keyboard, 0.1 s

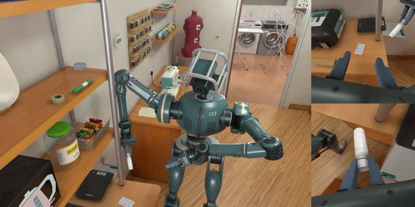R -178 1011 1158, 8 97 -23, -95 0 -31, 21. L 73 867 917, -84 54 7, 28 32 90, 50. Camera 1151, 0 48 88, 100 0 0

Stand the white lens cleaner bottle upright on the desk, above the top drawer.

R> d12 f1 s12 i2 q2 j1 x4 L> a13 f12 w6 i1 e2 j1
